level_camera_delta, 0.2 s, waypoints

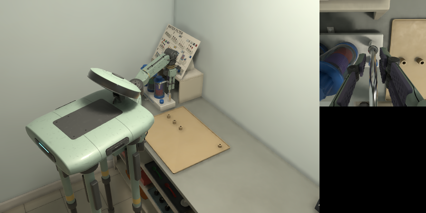R 72 1069 1796, 0 100 0, 50 0 -87, 27. Base. Camera 1243, 0 57 82, 100 0 0

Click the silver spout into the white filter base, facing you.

R499498500500500500502 B500500500
